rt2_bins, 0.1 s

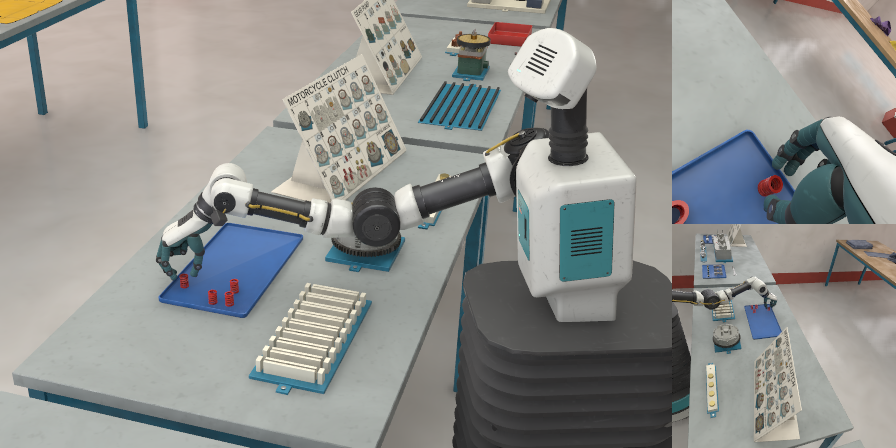R 752 -243 40, 0 0 -100, 100 6 0, 27, tips 15 26 124, 24 67 125, 6 69 125, -10 40 66, -21 39 60. Base. Camera 517 1468 1054, -5 -88 -47, -100 5 1

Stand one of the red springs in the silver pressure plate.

0 128 128 127 128 128 128 201 128 129 128 128 127 128 128 127 128 128 128 128 128 128 128 128 128 128
